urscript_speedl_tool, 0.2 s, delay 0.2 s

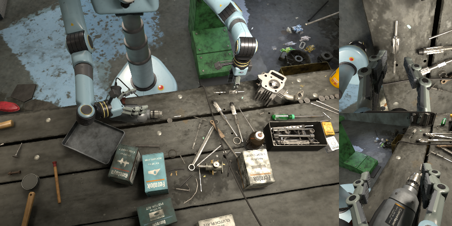R -138 896 509, 82 34 46, 49 0 -87, 85. L 274 949 616, 0 100 -8, 2 -8 -100, 32. Camera 1019, -2 90 45, 100 2 0

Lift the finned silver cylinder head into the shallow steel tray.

speedl(in_tool([0.000, 0.000, 0.000, 0.00, 0.00, 0.00]), a=5) # right
rq_move(47) # right
speedl(in_tool([0.003, 0.000, 0.078, 0.02, 0.01, -0.02]), a=5) # left
rq_move(177) # left
